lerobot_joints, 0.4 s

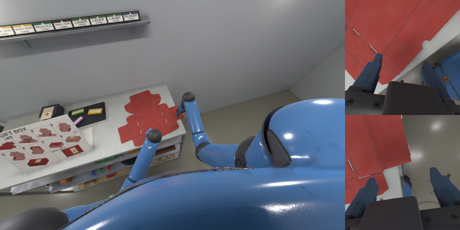R joints 4 12 96 1 -99 -8, 540 -247 94, 17 0 -99, 7 -100 1, 94. L joints -40 -3 109 -20 -90 -19, 431 23 87, 42 10 -90, -74 -54 -41, 70. Torso joints 814. Base. Head -17 58. Camera 97 -22 846, 51 -16 -85, -29 -96 0
{"right_j1.pos": 4.2, "right_j2.pos": 11.8, "right_j3.pos": 96.4, "right_j4.pos": 0.8, "right_j5.pos": -98.6, "right_j6.pos": -8.2, "right_grip.pos": 100, "left_j1.pos": -39.8, "left_j2.pos": -3.0, "left_j3.pos": 109.4, "left_j4.pos": -20.3, "left_j5.pos": -90.0, "left_j6.pos": -19.0, "left_grip.pos": 74, "t1.pos": 814.0, "forward.pos": 0.0, "left.pos": 0.0, "turn_left.pos": 0.0, "pan.pos": -17.1, "tilt.pos": 57.8}

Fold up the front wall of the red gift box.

{"right_j1.pos": -6.8, "right_j2.pos": 19.9, "right_j3.pos": 82.7, "right_j4.pos": -0.2, "right_j5.pos": -88.4, "right_j6.pos": 0.8, "right_grip.pos": 100, "left_j1.pos": -51.4, "left_j2.pos": -18.2, "left_j3.pos": 111.1, "left_j4.pos": -34.4, "left_j5.pos": -74.7, "left_j6.pos": -24.0, "left_grip.pos": 74, "t1.pos": 814.0, "forward.pos": 0.0, "left.pos": 0.1, "turn_left.pos": 0.0, "pan.pos": -17.1, "tilt.pos": 57.8}
